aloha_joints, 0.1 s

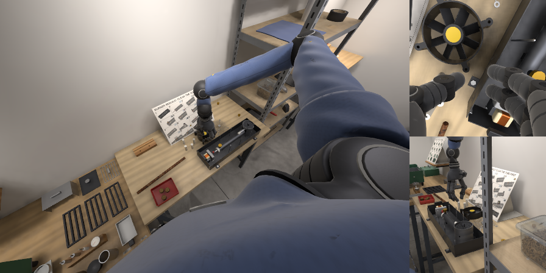R joints 87 46 -113 117 -71 -16 -56, 613 -265 965, 3 -7 -100, -81 -59 2, 30, tips 0 -30 177, 15 23 178, -15 23 178. Torso joints 918. Base. Head -24 55. Camera 123 -38 1723, 52 -23 -82, -41 -91 0
[1.518, 0.800, -1.977, 2.050, -1.247, -0.287, -0.976, 0.20, 0.000, -0.030, 0.177, 0.015, 0.023, 0.178, -0.015, 0.023, 0.178, 0.918, 0.000, 0.000, 0.000, -0.417, 0.957]

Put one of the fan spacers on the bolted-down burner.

[1.509, 0.724, -1.968, 2.034, -1.259, -0.278, -0.835, 0.16, 0.000, -0.025, 0.175, 0.015, 0.018, 0.176, -0.015, 0.017, 0.176, 0.916, 0.000, 0.000, 0.000, -0.418, 0.956]
